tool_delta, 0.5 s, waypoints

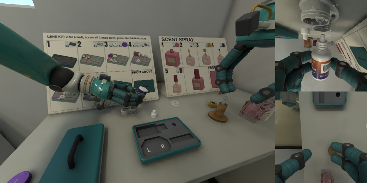R 228 86 181, 0 100 -1, -30 1 95, 32, tips 0 -25 145, 12 24 147, -12 24 147. L 3 150 283, 96 27 11, -11 0 99, 26, tips 0 22 145, 12 -21 146, -12 -21 147. Base. Head -14 26. Camera 216, 0 44 90, 100 0 0

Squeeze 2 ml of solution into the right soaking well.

R500500500500500500501t500499500i500500500m500500500 L500500500500500500485t500488495i500511496m500509498 E500499
